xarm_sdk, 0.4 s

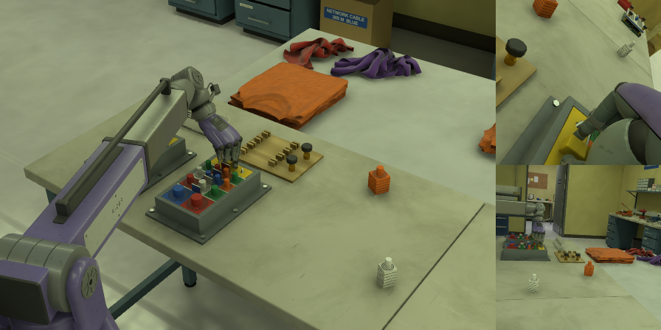R 617 395 74, 0 -1 -100, 37 -93 1, 0, tips 15 35 121, 15 66 123, 7 33 70, -8 28 65, -17 31 57. Base. Camera -58 -935 1115, 39 72 -58, 87 -50 -3
arm.set_servo_cartesian([617.0, 395.1, 73.9, 179.7, 0.1, 21.8])
arm.set_gripper_position(0)
arm.move_thumb(15.5, 34.9, 121.4)
arm.move_index(15.4, 66.5, 122.8)
arm.move_middle(7.0, 32.7, 70.1)
arm.move_ring(-7.5, 28.4, 65.1)
arm.move_little(-17.0, 31.1, 57.0)
base.move(0.0, 0.0, 0.0)

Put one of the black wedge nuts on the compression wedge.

arm.set_servo_cartesian([616.9, 395.0, 74.1, 179.7, 0.1, 21.8])
arm.set_gripper_position(51)
arm.move_thumb(15.5, 29.3, 121.4)
arm.move_index(14.9, 67.1, 122.9)
arm.move_middle(7.0, 32.7, 79.4)
arm.move_ring(-8.5, 29.5, 70.8)
arm.move_little(-17.1, 31.1, 66.1)
base.move(0.1, 0.0, 0.0)
